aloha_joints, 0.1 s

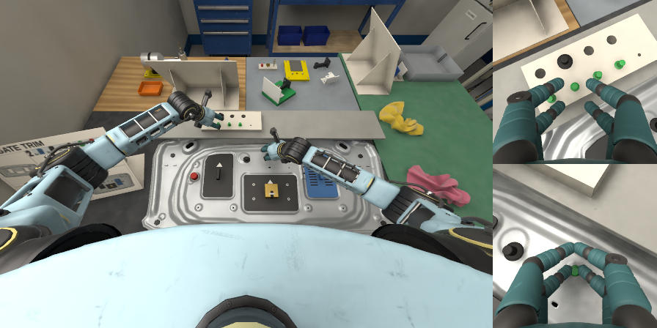R joints 25 39 -60 102 25 -51 119, 487 -97 4, 50 29 -82, 51 -86 0, 0, tips 19 -6 130, 19 5 130, -19 11 131, -19 -11 131. L joints 48 38 -65 87 -132 55 -70, 594 139 73, 48 -25 -84, -46 -89 0, 28, tips 18 22 131, 19 -22 131, -19 -22 131, -19 22 131. Torso joints 916. Base. Head 0 64. Camera 115 0 634, 43 0 -90, 0 -100 0
[0.838, 0.659, -1.126, 1.523, -2.309, 0.951, -1.225, 0.25, 0.018, 0.022, 0.131, 0.019, -0.022, 0.131, -0.019, -0.022, 0.131, -0.019, 0.022, 0.131, 0.441, 0.680, -1.048, 1.786, 0.430, -0.891, 2.083, 0.00, 0.019, -0.006, 0.130, 0.019, 0.005, 0.130, -0.019, 0.011, 0.131, -0.019, -0.011, 0.131, 0.916, 0.000, 0.000, 0.000, 0.001, 1.120]

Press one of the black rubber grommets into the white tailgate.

[0.872, 0.634, -1.104, 1.405, -2.306, 0.958, -1.204, 0.25, 0.018, 0.022, 0.131, 0.019, -0.022, 0.131, -0.019, -0.023, 0.131, -0.019, 0.022, 0.131, 0.438, 0.678, -1.050, 1.778, 0.427, -0.884, 2.082, 0.00, 0.019, 0.000, 0.127, 0.019, -0.005, 0.125, -0.019, -0.003, 0.125, -0.019, 0.003, 0.125, 0.915, 0.000, 0.000, 0.000, 0.002, 1.120]
